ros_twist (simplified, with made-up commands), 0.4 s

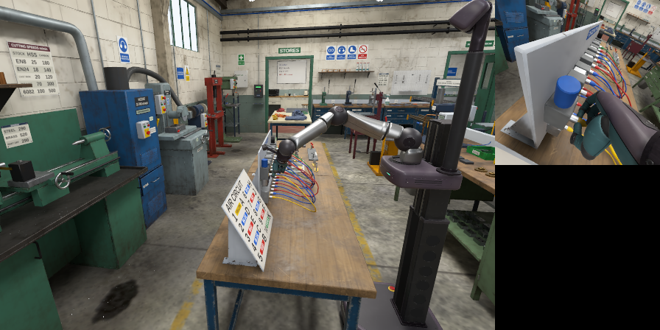R 707 9 203, 30 -1 -96, -2 -100 0, 0, tips 17 37 105, 18 58 107, 7 46 63, -11 43 56, -22 43 50. Base. Camera 631 1364 709, 14 -94 -31, -99 -15 -2

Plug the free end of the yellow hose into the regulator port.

twist: {linear: {x: -0.020, y: -0.002, z: -0.003}, angular: {x: 0.00, y: 0.00, z: 0.00}}
gripper: {position: 0.000}
thumb: {thumb_x: 0.000, thumb_y: 0.000, thumb_z: 0.000}
index: {index_x: 0.000, index_y: 0.000, index_z: 0.000}
middle: {middle_x: 0.000, middle_y: 0.000, middle_z: 0.000}
ring: {ring_x: 0.000, ring_y: 0.000, ring_z: 0.000}
little: {little_x: 0.000, little_y: 0.000, little_z: 0.000}
cmd_vel: {linear: {x: 0.000, y: 0.000}, angular: {z: 0.000}}
